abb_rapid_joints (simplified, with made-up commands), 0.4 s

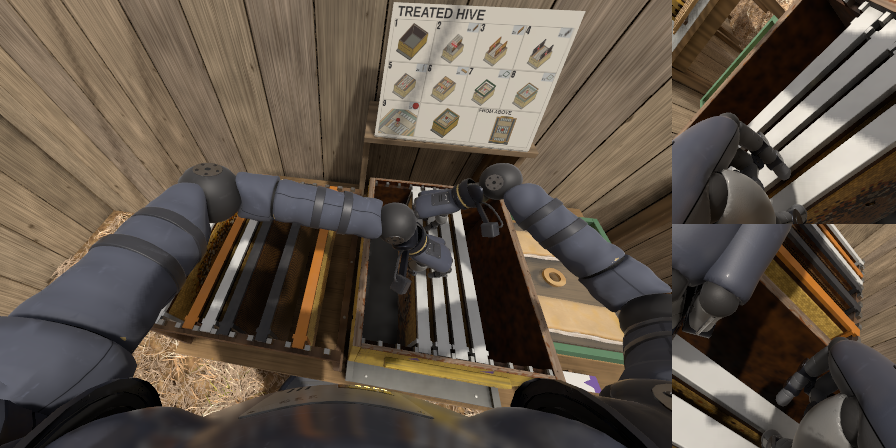R joints 35 52 -40 99 85 -68 -55, 503 -231 264, 12 -2 -99, 16 99 0, 13, tips 15 27 123, 15 66 125, 6 45 63, -11 43 56, -22 42 51. L joints 76 -1 -101 93 69 -43 -2, 366 -209 265, 12 -2 -99, 16 99 0, 14, tips 15 -28 124, 15 -68 124, 6 -45 63, -10 -42 56, -22 -42 51. Torso joints 673. Base. Head 0 54. Camera 124 -1 806, 58 0 -81, 0 -100 0
T_ROB_R: MoveAbsJ [35.0,52.2,-40.4,99.3,85.2,-67.5,-55.4], v10, fine, tool0;
T_ROB_R: g_MoveTo 13.4;
T_ROB_R: Set_thumb [14.7,26.8,122.5];
T_ROB_R: Set_index [15.4,65.8,125.0];
T_ROB_R: Set_middle [6.4,44.8,62.7];
T_ROB_R: Set_ring [-10.5,43.4,55.5];
T_ROB_R: Set_little [-22.3,42.1,50.7];
T_ROB_L: MoveAbsJ [75.8,-0.9,-101.4,93.0,68.9,-42.8,-1.9], v10, fine, tool0;
T_ROB_L: g_MoveTo 14.0;
T_ROB_L: Set_thumb [14.8,-27.7,123.8];
T_ROB_L: Set_index [15.1,-68.0,124.4];
T_ROB_L: Set_middle [6.4,-45.2,63.1];
T_ROB_L: Set_ring [-9.6,-41.7,56.1];
T_ROB_L: Set_little [-22.0,-41.8,50.6];
Set_torso [673.0];
Set_base [0.0,0.0,0.0];
Set_head [0.1,54.3];

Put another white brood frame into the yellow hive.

T_ROB_R: MoveAbsJ [41.1,45.8,-42.7,99.3,78.9,-69.6,-44.5], v150, fine, tool0;
T_ROB_R: g_MoveTo 15.6;
T_ROB_R: Set_thumb [14.7,25.2,123.0];
T_ROB_R: Set_index [14.9,67.2,125.0];
T_ROB_R: Set_middle [6.4,43.5,69.7];
T_ROB_R: Set_ring [-10.4,41.3,61.3];
T_ROB_R: Set_little [-21.3,39.2,55.9];
T_ROB_L: MoveAbsJ [79.4,8.5,-99.6,98.0,79.3,-43.2,-14.4], v200, fine, tool0;
T_ROB_L: g_MoveTo 16.1;
T_ROB_L: Set_thumb [14.8,-25.1,123.8];
T_ROB_L: Set_index [15.1,-67.8,124.5];
T_ROB_L: Set_middle [6.4,-45.0,70.1];
T_ROB_L: Set_ring [-9.6,-40.6,61.4];
T_ROB_L: Set_little [-21.7,-39.6,55.3];
